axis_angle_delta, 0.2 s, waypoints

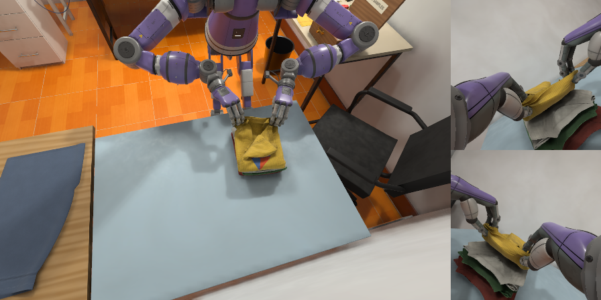R 480 -62 111, 57 31 -76, 73 23 64, 2, tips 15 41 124, 22 58 125, 4 57 125, -13 52 122. L 497 68 108, 59 -29 -76, -73 21 -65, 3, tips 16 -39 124, 21 -57 126, 4 -57 125, -13 -51 122. Base. Camera 949 -199 758, -47 9 -88, 13 99 4

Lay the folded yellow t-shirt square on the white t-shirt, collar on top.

right position: -0.3 0.1 -1.4; rotation: 0.26 -0.97 -0.02 1.1; gripper: 0.0; thumb: 0.1 1.0 -0.3; index: -0.1 -0.7 -0.3; middle: 0.1 -0.3 -0.2; ring: 0.0 0.0 0.0
left position: -0.3 0.1 -1.3; rotation: -0.04 -1.00 0.01 0.6; gripper: 0.0; thumb: 0.0 -0.5 -0.1; index: 0.0 0.5 -0.2; middle: 0.0 0.2 -0.1; ring: 0.0 0.0 0.0
base: 0.0 0.0 0.0
